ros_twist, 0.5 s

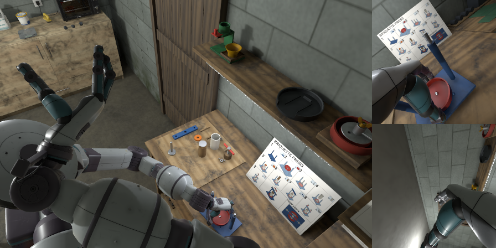R 231 -14 1047, 1 80 60, 100 2 -5, 119, tips 21 -14 152, 30 130 154, 6 130 155. L 653 -111 40, -1 0 -100, -100 7 1, 101, tips 22 2 154, 30 -121 155, 5 -118 155. Base. Camera 249 -516 1331, 31 61 -73, 89 -46 -1

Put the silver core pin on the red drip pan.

right_twist: {linear: {x: 0.000, y: 0.000, z: 0.000}, angular: {x: 0.00, y: 0.00, z: 0.00}}
right_gripper: {position: 0.119}
right_thumb: {thumb_x: 0.000, thumb_y: 0.000, thumb_z: 0.000}
right_index: {index_x: 0.000, index_y: 0.000, index_z: 0.000}
right_middle: {middle_x: 0.000, middle_y: 0.000, middle_z: 0.000}
left_twist: {linear: {x: 0.000, y: 0.000, z: 0.070}, angular: {x: 0.00, y: 0.00, z: 0.00}}
left_gripper: {position: 0.114}
left_thumb: {thumb_x: 0.000, thumb_y: 0.006, thumb_z: 0.000}
left_index: {index_x: 0.000, index_y: -0.004, index_z: 0.000}
left_middle: {middle_x: 0.000, middle_y: -0.005, middle_z: 0.000}
cmd_vel: {linear: {x: 0.000, y: 0.000}, angular: {z: 0.000}}
